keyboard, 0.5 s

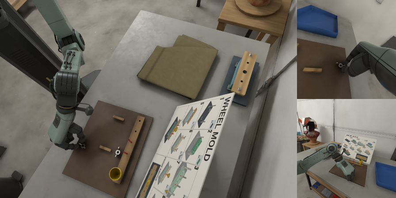R -348 683 128, 12 97 -19, -69 -6 -72, 1, tips 19 41 149, 21 71 150, 8 53 89, -13 48 80. Base. Camera 714, -9 91 40, 99 10 0

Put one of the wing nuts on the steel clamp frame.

> d4 r14 w3 q1 x1 thumb 1 7 -3 index 2 -8 -2 middle 0 0 -3 ring 0 0 -2
